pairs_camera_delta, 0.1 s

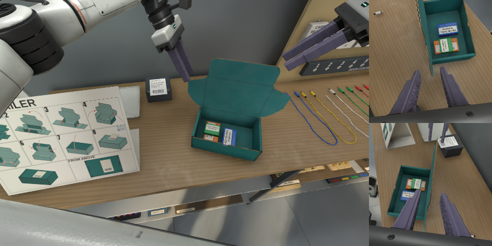R 290 -174 437, -62 35 70, 25 -76 60, 40. L 12 -173 557, 41 64 65, -26 76 -60, 40. Base. Head 10 52. Camera 556, 0 -62 -79

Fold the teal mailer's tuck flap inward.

R: position x=-21 y=+12 z=+24 rotation rx=-0.1 ry=+0.0 rz=-0.1 | L: position x=+12 y=+20 z=+20 rotation rx=-0.1 ry=+0.1 rz=+0.0 | base forward=+0 left=+0 turn_left=+0.0 | head pan=-0.1 tilt=-0.1
